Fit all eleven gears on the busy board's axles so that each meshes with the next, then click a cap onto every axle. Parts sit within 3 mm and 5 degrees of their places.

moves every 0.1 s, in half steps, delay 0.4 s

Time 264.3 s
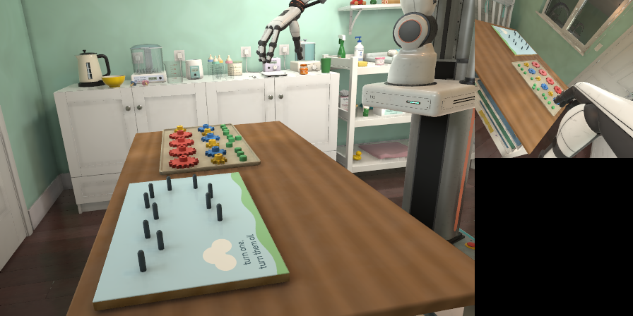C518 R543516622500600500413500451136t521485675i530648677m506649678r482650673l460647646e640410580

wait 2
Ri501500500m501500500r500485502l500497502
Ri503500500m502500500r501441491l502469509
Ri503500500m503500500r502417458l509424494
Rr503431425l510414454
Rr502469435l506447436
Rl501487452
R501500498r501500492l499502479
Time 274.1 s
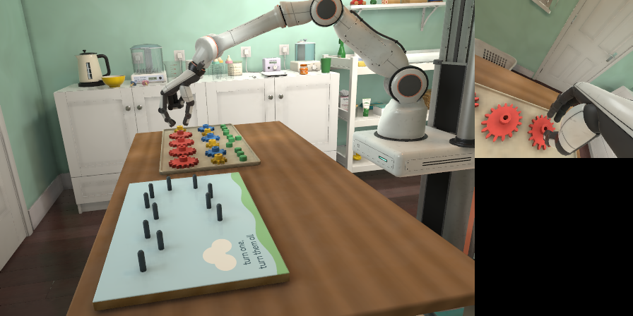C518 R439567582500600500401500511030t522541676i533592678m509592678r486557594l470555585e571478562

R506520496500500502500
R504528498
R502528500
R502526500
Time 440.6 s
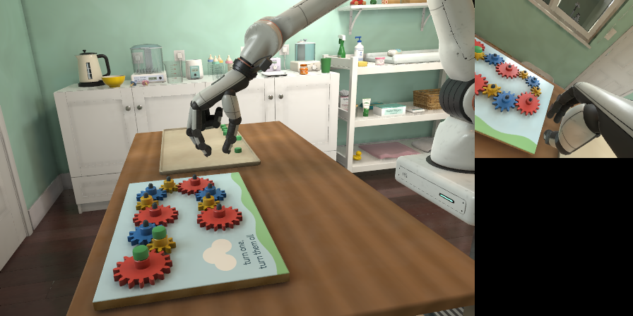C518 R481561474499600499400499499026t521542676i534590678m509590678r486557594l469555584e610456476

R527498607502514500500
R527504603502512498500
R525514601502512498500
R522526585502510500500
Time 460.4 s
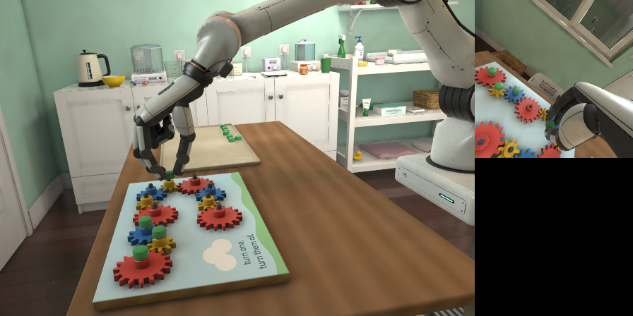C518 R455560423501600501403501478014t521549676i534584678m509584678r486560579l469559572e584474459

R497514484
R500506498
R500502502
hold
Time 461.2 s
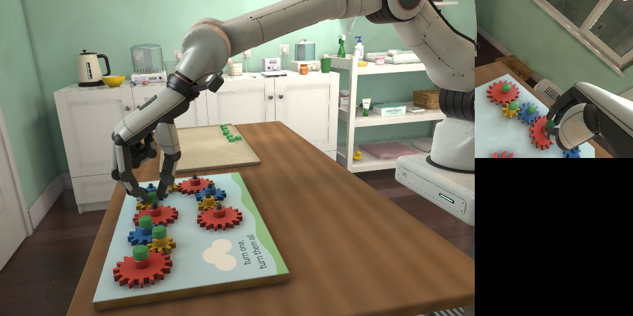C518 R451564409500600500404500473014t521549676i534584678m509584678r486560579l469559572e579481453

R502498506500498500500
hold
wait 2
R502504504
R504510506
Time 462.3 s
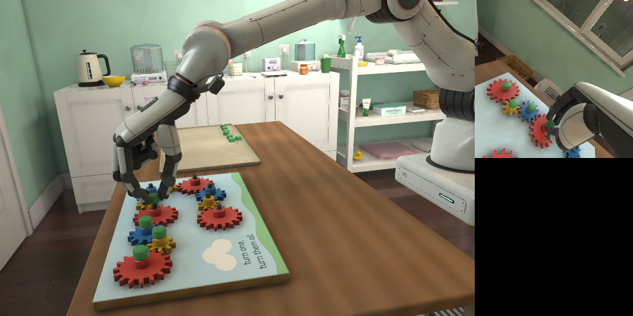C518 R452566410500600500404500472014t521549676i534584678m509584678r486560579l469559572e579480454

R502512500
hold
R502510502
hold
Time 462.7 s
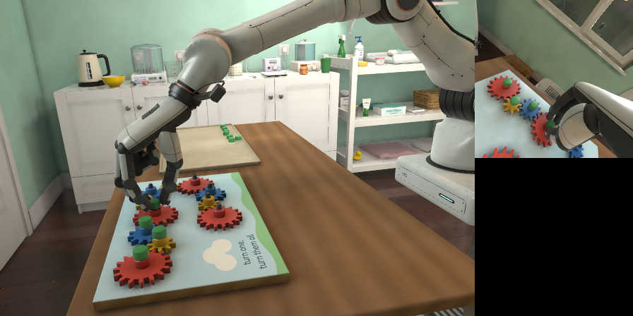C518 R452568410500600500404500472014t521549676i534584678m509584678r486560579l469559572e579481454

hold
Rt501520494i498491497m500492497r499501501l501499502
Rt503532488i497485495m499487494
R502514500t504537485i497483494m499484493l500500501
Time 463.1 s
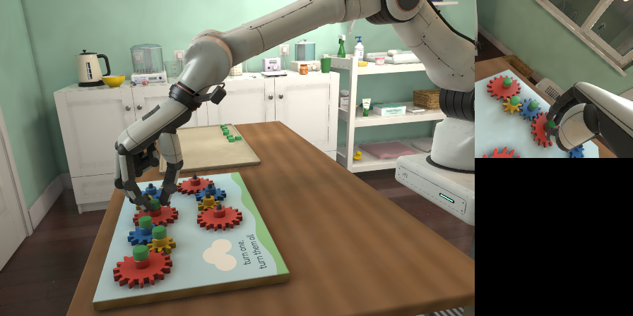C518 R452569410499600500404499472013t521548676i534583678m509583677r486560579l469559572e579481454

R502518502r500501499
Rt505537485l500501499
hold
R500510502
R500504502
R500496502
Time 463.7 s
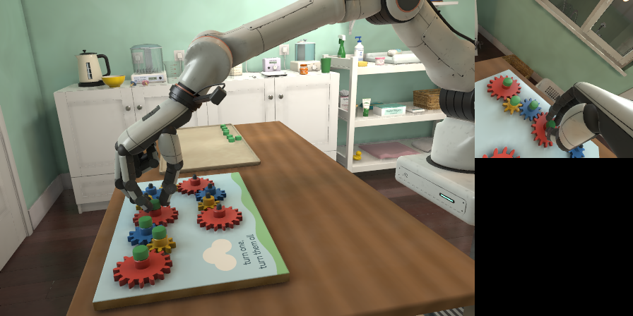C518 R452569410499600500404499472011t520550676i534581677m508582677r486561580l468559573e579481454

R500490500
R500490500
hold
hold
R500490502t502519494i498492497m500492497
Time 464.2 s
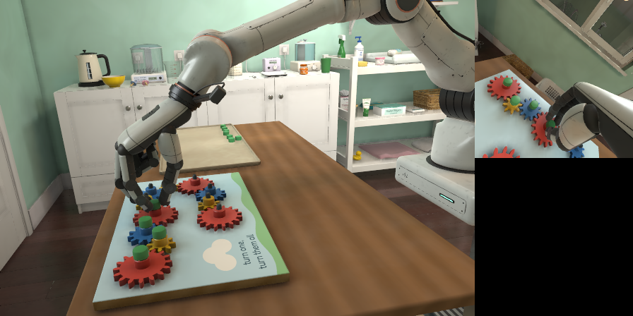C518 R452569410500600500404500472011t520550676i534582678m508583677r486561580l469560573e578481454

Rt500499500i500499500m500499500
Ri500501500m500501500
Rt500499500i500501500
Rt500499499i500502499m500502499
Rt500498500i500503500m500503500
Rt500495500i500506500m500505500r500497504l501497503
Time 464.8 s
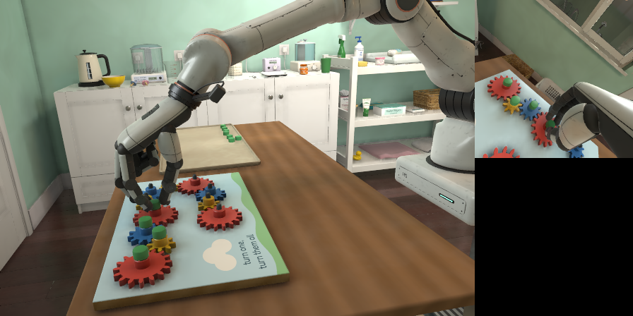C518 R452568410500600500404500472014t520548677i535583678m508584678r486561580l469560573e579481454

Rt501496500r500498504l500498504
Ri499503500r500497509l501497508
Rm501501500r500499507l501499505
R502490500r500500505
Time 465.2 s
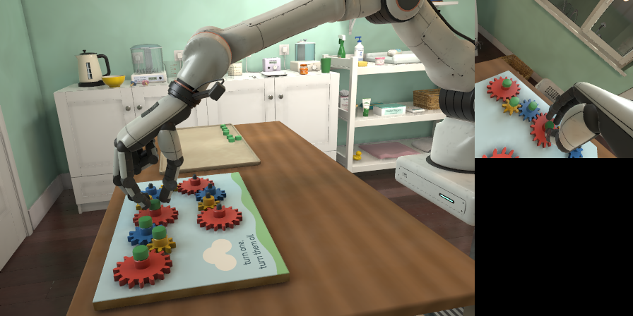C518 R452567410500600500404500472019t520546676i535586678m508586678r486561580l469560573e579481454

R502474500r500500503l501500502
R507466520500502500500r500500503l501499503
R514472551500506500500r500500503l500500502
R520482581500508500500r500499502l500500502
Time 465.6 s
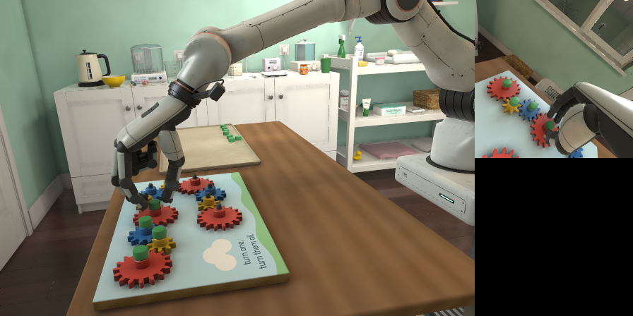C518 R452567410500600500404500472025t521543676i534590678m509590678r486558589l469556580e579481454

R525490595500510500500
R525496601500510498500
R527498601500510498500l501500501
R527498603500512498500
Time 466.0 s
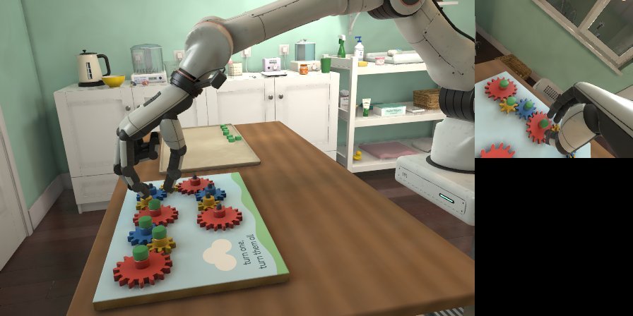C518 R453562417499600500403499475026t521543676i534590678m509590678r486558593l469556583e583475458

R527498603500512498500
R527500605502512498500
R525500603502514500500
R525498601502514500500
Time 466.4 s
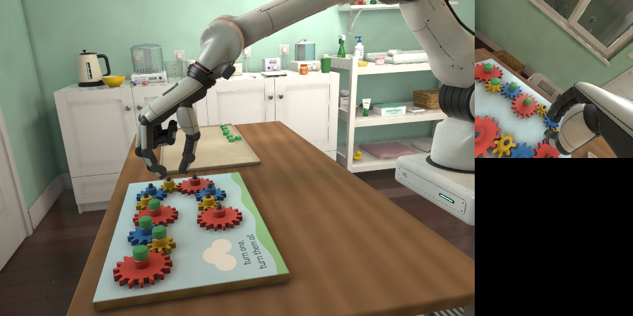C518 R459561438499600499401499483026t521543676i534590678m509590678r486557594l470556584e590468466

R527498601502514498500
R527498603502514498500
R527498603502514498500
R527498603502512498500
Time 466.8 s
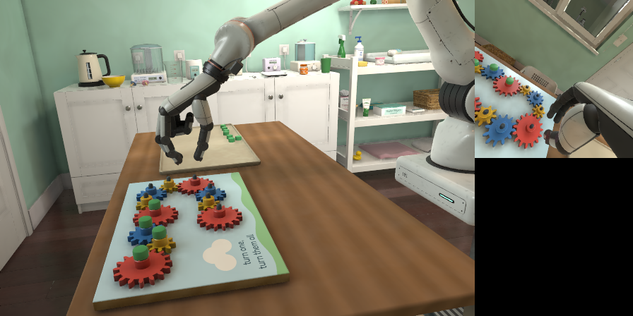C518 R464561461499600499400499493026t521543676i534590678m509590678r486557594l470556585e596463473

R525498601502512500500
R525500601502514500500
R527498601502514500500
R527496603502514500500
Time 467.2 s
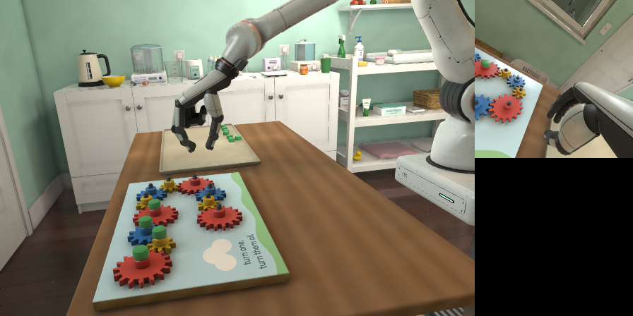C518 R470561483500600499400500504026t521543676i534590678m509590678r486557594l470556585e601461479

R527498601500514498500
R527500601500514498500
R527500601502512500500
R527498601502512500500
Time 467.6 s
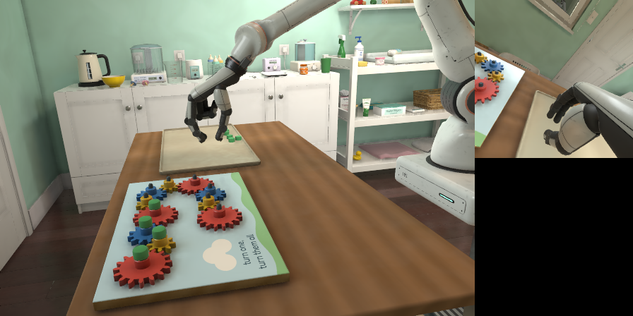C518 R476561506499600500401499514026t521543676i534590678m509590678r486557594l470556585e604460484

R527498601502512500500
R527504601502512500500
R525514595502512500500
R520528577502510500500
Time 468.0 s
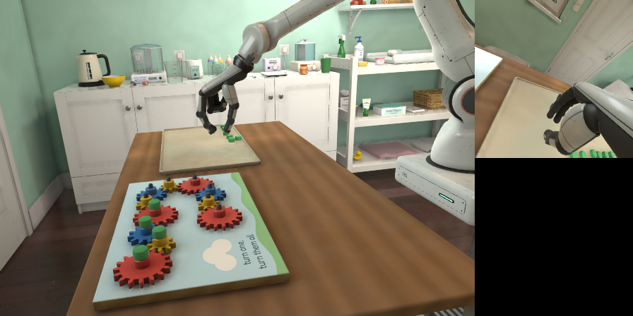C518 R481561528500600499403500523026t521543676i534590678m509590678r486557594l470556585e604460490

R515536555502506500500
R512538531502504500500
R507530514
R502518502502502500500
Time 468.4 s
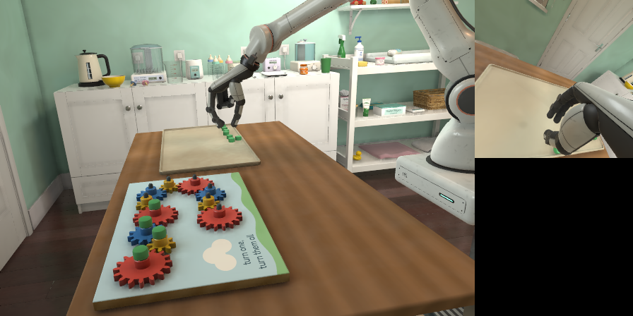C518 R487564549500600499405500532026t521543676i534590678m509590678r486557594l470556585e603463497

hold
hold
hold
hold
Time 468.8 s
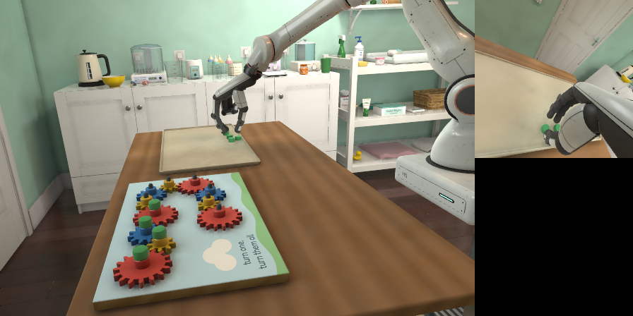C518 R488571556500600499406500534026t521543676i534590678m509590678r486557594l470556585e601465500

hold
R502498498
R502498496
hold
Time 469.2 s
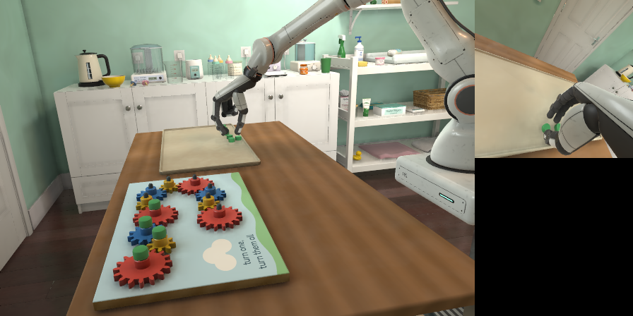C518 R488572556500600500406500535026t521543676i534590678m509590678r486557594l470556585e601465500

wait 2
R502512502
R504526504
R504528502
R502518500
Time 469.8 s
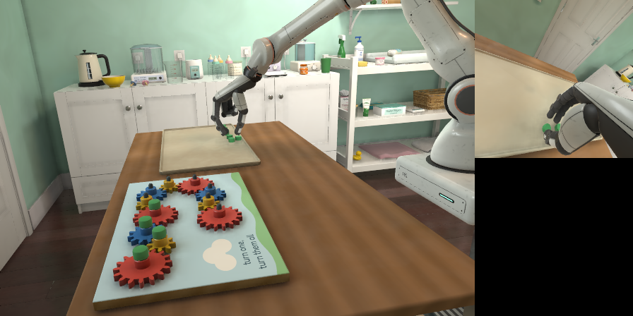C518 R488572555500600500406500535026t521543676i534590678m509590678r486557594l470556585e601465499

R502510498
hold
R502500498
Rt501501500m500499500
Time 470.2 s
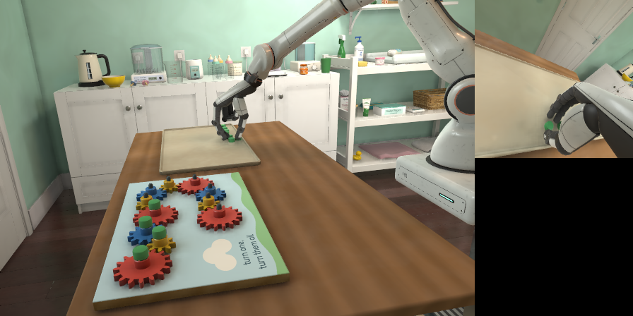C518 R488577556500600500406500535026t521543676i534590678m509590678r486557594l470556585e599466501

Rt501505499i500498499m500498499r500501497l500500497
Rt501508499i500497500m500496499r500500496l501500496
Ri500497499r500500496
Rt500505499i499497500r500500496l501501496
R502496500t500505499i499497499m499497499r500500496
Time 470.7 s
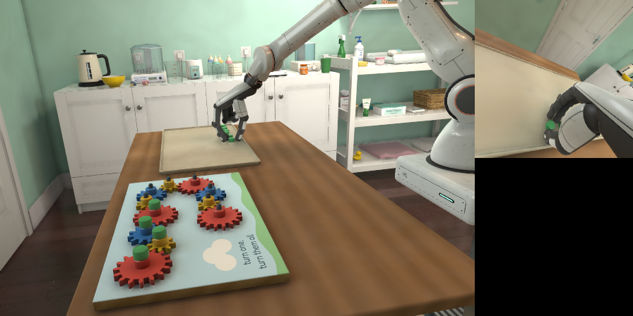C518 R488578556500600500406500535024t521544676i533589677m509589677r486557593l470556584e599466501

R502482500r500501496l501501497
R500464498m500496499r500501496l500501497
R495442484500498500500i500498500r500501496l500501497
R490430466500496500500t500505499r500501496l500501497
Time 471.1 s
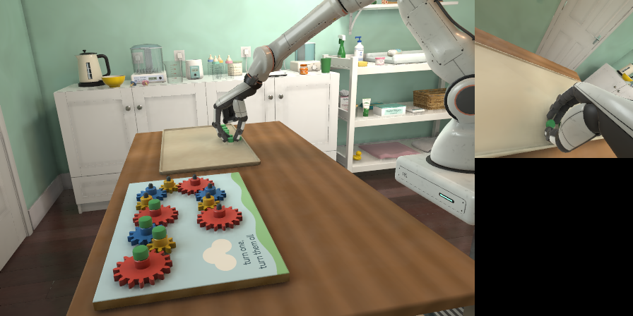C518 R488578556500600500406500535016t522549675i533586677m509587677r486557587l470557579e599466501

R483436439500492500500i500497500r499501497l500501497
R476454415500490500500t500506498m500496499r499501497
R469474401500490500500i500497499r499502498l500501498
R467484397500488500500
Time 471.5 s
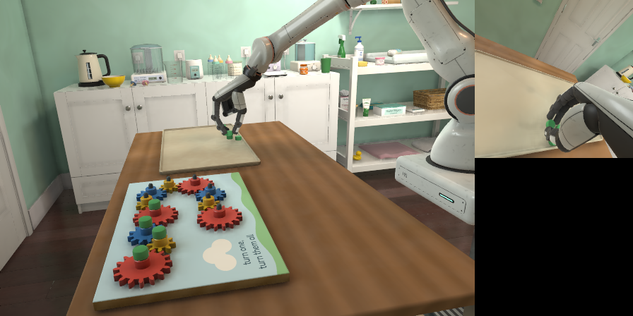C518 R487567552500600500406500533015t522549675i533586677m509586677r486558583l470558575e602463498

R469494397500488500500r500502499
R469496397498488500500r500502499
R469498397498486500500
R467498397498486500500
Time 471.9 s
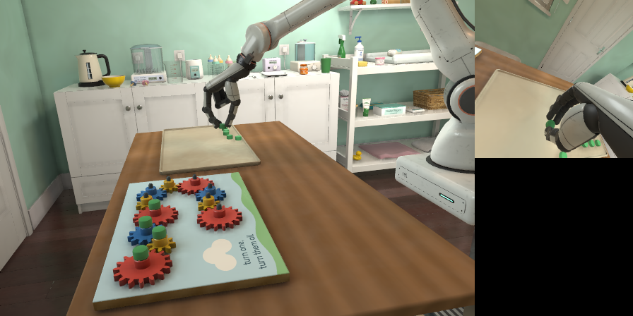C518 R480560532500600501403500526015t522549675i533585677m509585677r486560580l469559572e603461491

R469498397498488500500
R469498399498488500500
R469498397498486502500
R469498397500486502500
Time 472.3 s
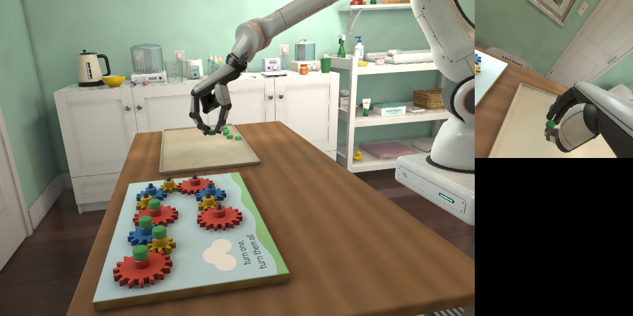C518 R473560510500600500401500516015t522549675i534585677m509585677r486561579l469559572e601461485

R469498399500486502500
R467498397498486502500
R469498397498486500500
R469498397498486500500
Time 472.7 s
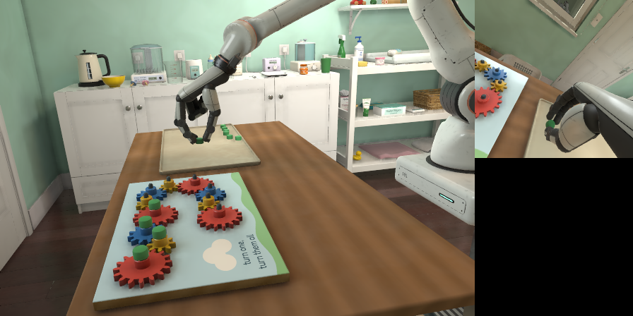C518 R466560487500600501400500506015t522549675i534585677m509585677r486561579l469559572e596463479

R467498397498488502500
R467498399498488502500
R469498401498488502500
R469498401498488502500
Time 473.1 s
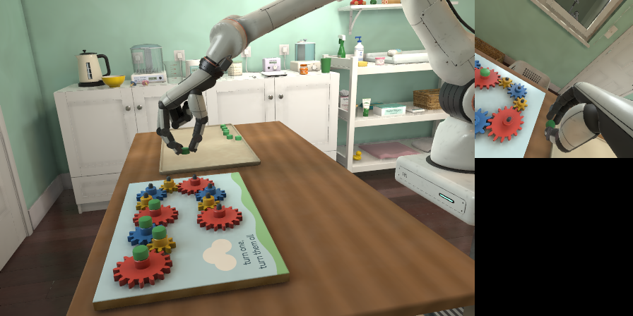C518 R458560465501600501400501496015t522549675i534585677m509585677r486561579l469559572e590467473

R469498399498488502500
R469500405498490502500
R474504419498492502500
R481510439498494502500
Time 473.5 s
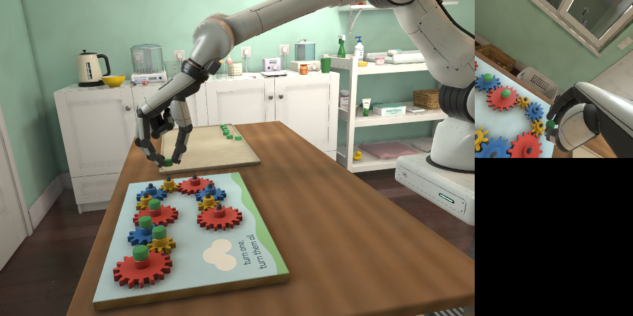C518 R451560443501600501401501487015t522549675i534585677m509585677r486561579l469559572e583474466

R488514463
R495514484498498502500
R500508498
hold
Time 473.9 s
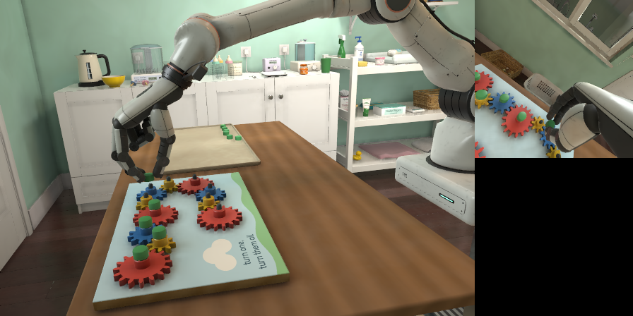C518 R445561425501600501402501480015t522549675i534585677m509585677r486561579l469559572e576482458

hold
hold
hold
hold
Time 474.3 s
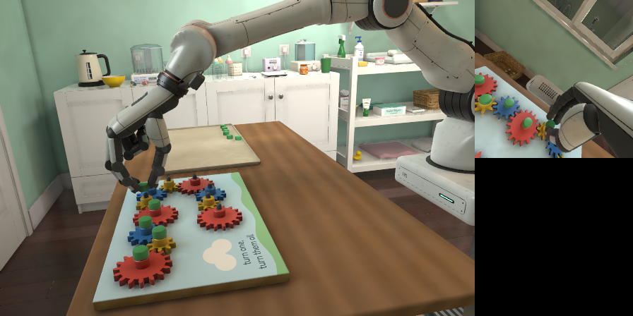C518 R444564422500600501402500479015t522549675i534585677m509585677r486561579l469559572e575484458

hold
R502498504
hold
Rm499495499
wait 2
R504504504
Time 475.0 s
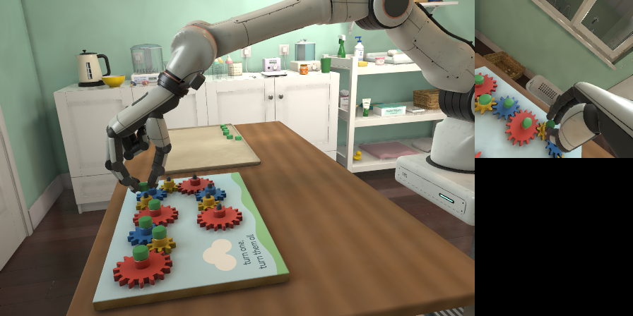C518 R444564423500600500402500479015t522549675i534585677m509585677r486561579l469559572e575483458

R506512506
R504514504
R502512500
R502514500
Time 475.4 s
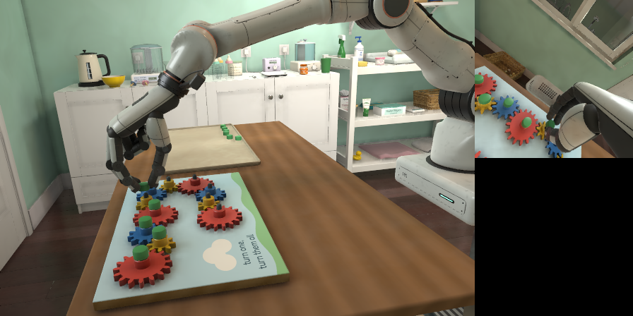C518 R444564423500600500402500479014t522549675i534585677m508585678r486561579l469559572e575483458

R502514502
R502512502
R502512502
R502512502
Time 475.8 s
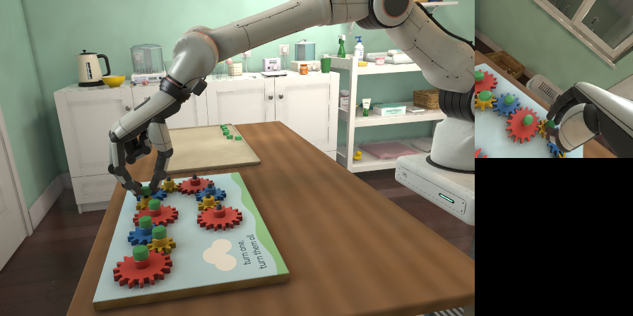C518 R445567423500600500402500479014t522549675i534585677m508585678r486561579l469559572e575484458

hold
hold
hold
Rt500516496i499495499m500492496r500499502l501499502
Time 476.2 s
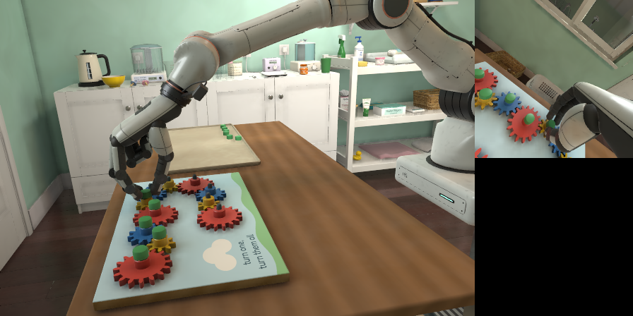C518 R445569423499600500402499479014t522549675i533584677m508584677r486561579l469559572e575484458

R502510500t502527490i498489496m500487493
R502514500t503533487i498486495m500485492r500500501l500500501
R502518502m499485493r499501499
Rl500501499
R502514500500500498500i497487496
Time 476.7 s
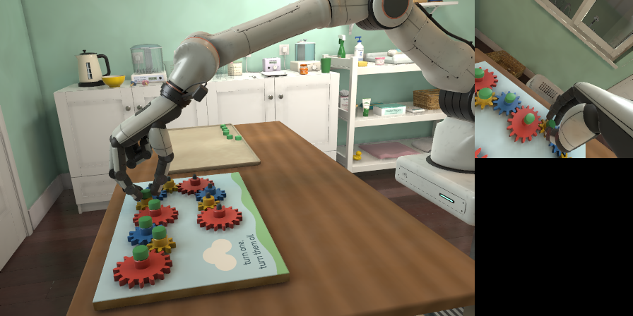C518 R445569423499600500402499479013t522550675i533584677m508583677r486560580l469559573e575484458

R502510500r500501499
R502502500
R502496502
R500490502
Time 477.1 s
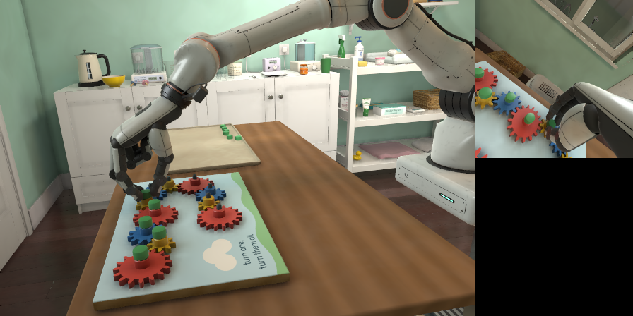C518 R445569423499600500402499479011t522550675i534583677m508582676r485561580l468559573e575484458

R500488500
hold
hold
Rt501516495i498493498m500492497
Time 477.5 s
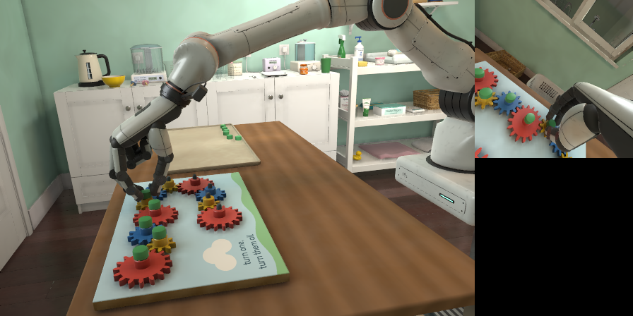C518 R445569423500600500402500479011t522551675i534584677m508583676r486561580l469560573e575484458

Rt500499500i500499500m500499500
Ri500501500m500501500
Rt500499499i500502499m500501499
R502494502t500500499m500502499
Rt500498500i500503500m500503500
Rm500502500
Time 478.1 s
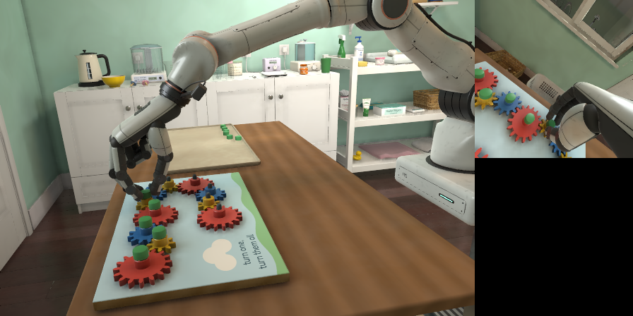C518 R444569423500600500402500479014t522548676i534584678m508584677r486561580l469560573e575484458

Rt500498501i500502501m500502501r500499502l500499502
R502490502t500497501i500502501m501502501r500500505l500500504
R502474502m501503501r500499506l501498505
R507464520500502500500t500498501i500501500r500499504l502497508
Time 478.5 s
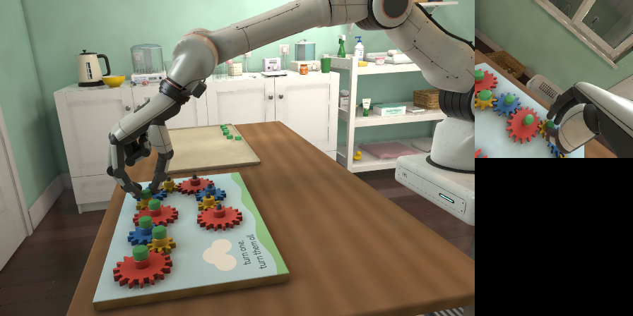C518 R444568423500600500402500479018t522547675i534587677m508586677r486561580l469560573e575484458

R515470555500504500500i500501500r500496506
R520482585500506500500t500499500r500497505l501499505
R523492603498508500500r500498505
R525496605500508500500r500500503l500500502
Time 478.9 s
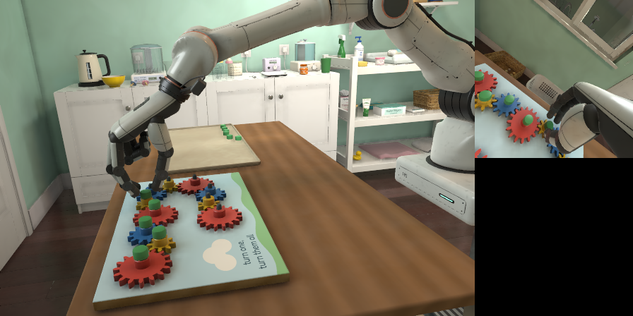C518 R445564423500600500402500480024t522544676i534589678m509589678r486560585l469558577e576482459

R527498609500510498500r500500503
R527498605500510498500
R525498605502510498500
R525498607502510498500
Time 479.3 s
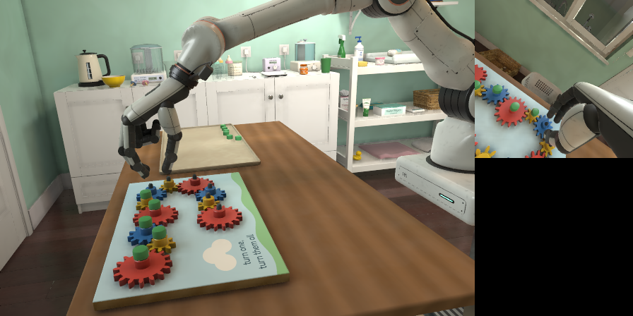C518 R449561442499600500401499485025t521543676i534590678m509590678r486557592l470556584e582474467

R525498607500510500500
R525498607500512500500
R527498605502512498500
R527498607502512498500
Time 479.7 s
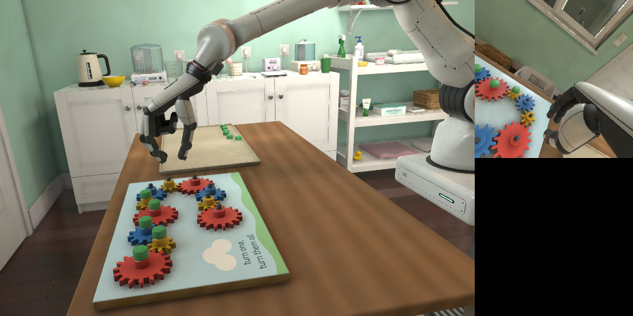C518 R454561465500600500400500492026t521543676i534590678m509590678r486557594l469556585e588469475

R525498605502510500500
R525500607502510500500
R525498607502512500500
R527498605502512498500
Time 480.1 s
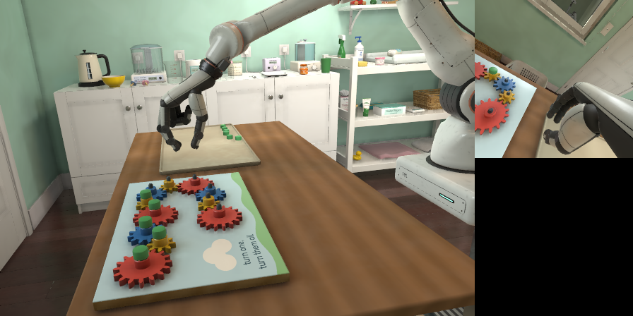C518 R460561489500600499400500501026t521543676i534590678m509590678r486557594l469556585e592467482

R527498605500512498500
R525498607500512500500
R525498605502510500500
R525498605502510500500
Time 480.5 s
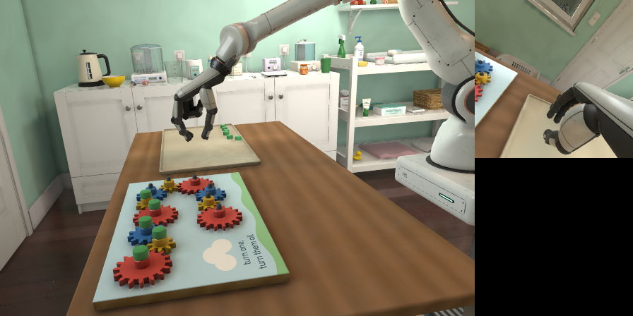C518 R465561512499600500400500509026t521543676i534590678m509590678r486557594l469556585e594466488

R525498605502512500500
R527498607502512500500
R527498605502510500500
R525498603502510500500
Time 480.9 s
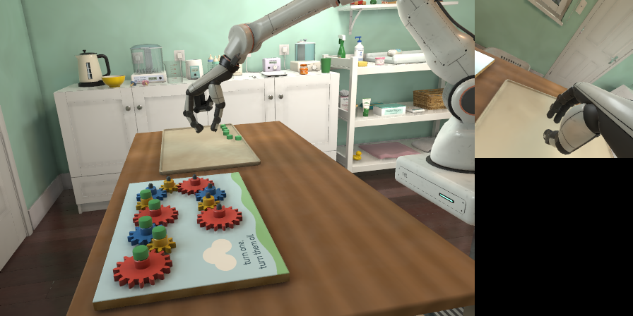C518 R471561535500600499401500517026t521543676i534590678m509590678r486557594l469556585e595467496

R525498605502510500500
R527504605502510500500
R525514599500510500500
R520524581500508500500
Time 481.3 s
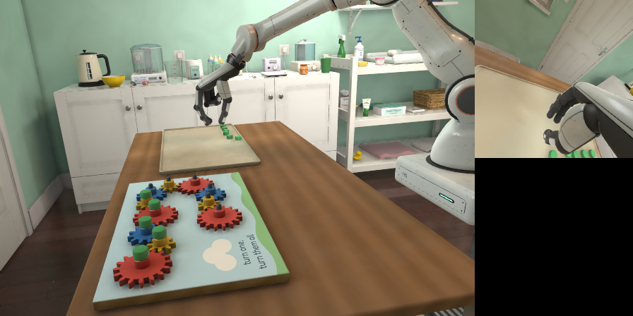C518 R476562558500600499403500525026t521543676i534590678m509590678r486557594l469556585e594471504

R515536559502506502500
R510538534504504502500
R507530514
R504516502502502500500
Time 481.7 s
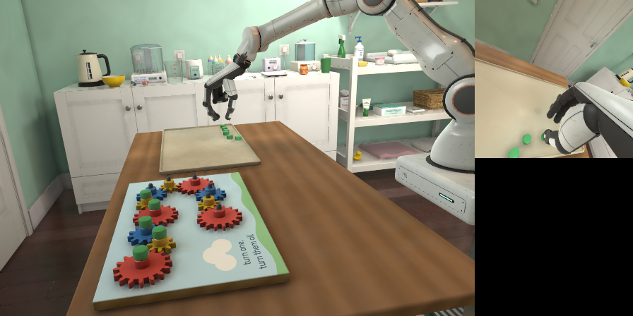C518 R481564581501600499405501532026t521543676i534590678m509590678r486557594l469556585e593477514

hold
hold
hold
hold
